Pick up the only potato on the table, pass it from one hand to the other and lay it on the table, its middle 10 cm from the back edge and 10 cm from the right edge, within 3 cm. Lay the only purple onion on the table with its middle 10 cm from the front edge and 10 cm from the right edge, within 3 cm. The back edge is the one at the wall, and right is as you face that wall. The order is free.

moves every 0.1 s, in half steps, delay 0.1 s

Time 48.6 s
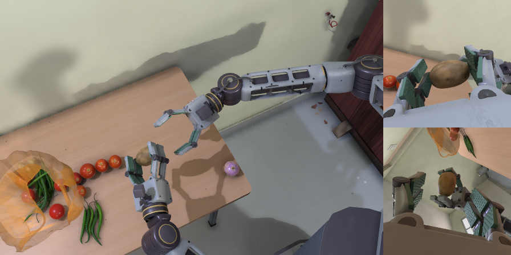C562 R485763378425504434559550437091e628749419 L472757365479504598575436519074e563784252

R442506451
R446504452
R460500461 L503496497
R475498474
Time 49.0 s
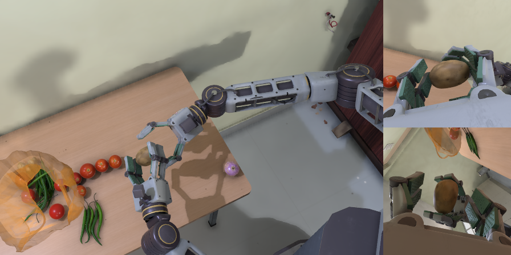C562 R474764369425504433559550437091e617752415 L471757364479504598575436519074e564784252

R484498481
hold
hold
hold
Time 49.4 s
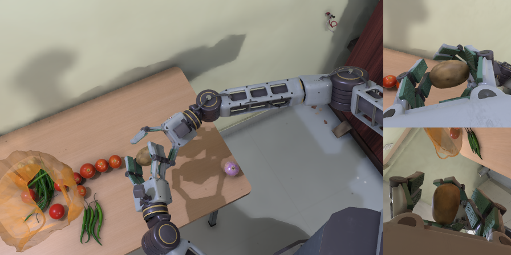C562 R472764367425504434559550437091e615753414 L472757364479504598575436519074e564784252

hold
hold
hold
R501498498
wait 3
R501496498500500500460
